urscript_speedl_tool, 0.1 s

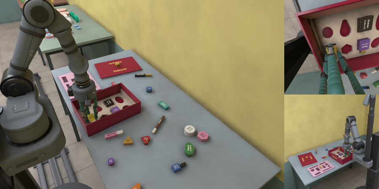R -259 708 704, 0 100 0, 43 0 90, 39. Base. Camera 755, 0 63 78, 100 0 0

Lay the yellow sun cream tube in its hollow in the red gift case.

speedl(in_tool([0.001, 0.000, 0.022, 0.00, 0.01, -0.05]), a=5)
rq_move(189)
set_base([0.000, 0.000, 0.00])
